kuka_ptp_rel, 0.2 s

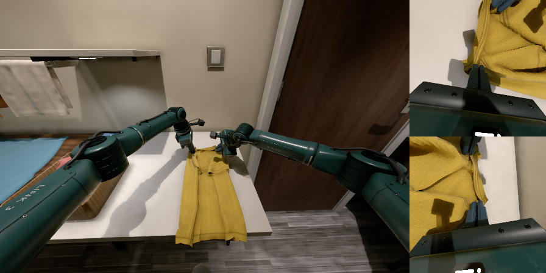R joints 79 29 -86 79 -116 48 -43, 653 -78 29, 57 34 -75, 78 5 62, 3. L joints 85 3 -84 31 93 -75 -63, 660 47 18, 13 -26 -96, -99 -3 -13, 2. Torso joints 257. Base. Head -1 31. Camera 118 -2 428, 85 -2 -52, -2 -100 0

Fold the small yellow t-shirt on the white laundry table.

R: GRIP(0.8)
L: GRIP(0.0)
